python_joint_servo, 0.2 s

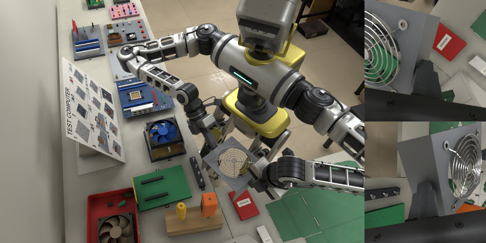R joints 79 36 -88 135 -110 50 -75, 279 51 192, 3 70 -71, 3 71 70, 0. L joints 97 83 -94 136 106 -77 49, 289 229 194, -2 -33 -94, 4 94 -33, 0. Torso joints 423. Base. Camera 695 347 996, -41 -45 -80, -74 68 -1
right.servo_j([1.374, 0.634, -1.534, 2.363, -1.919, 0.865, -1.317])
right.gripper.move(0.000)
left.servo_j([1.694, 1.455, -1.635, 2.381, 1.842, -1.346, 0.861])
left.gripper.move(0.000)
torso.move(0.423)
base.move(0.000, 0.000, 0.000)

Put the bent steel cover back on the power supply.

right.servo_j([1.369, 0.800, -1.518, 2.411, -1.852, 0.833, -1.398])
left.servo_j([1.678, 1.256, -1.619, 2.332, 1.831, -1.298, 0.954])
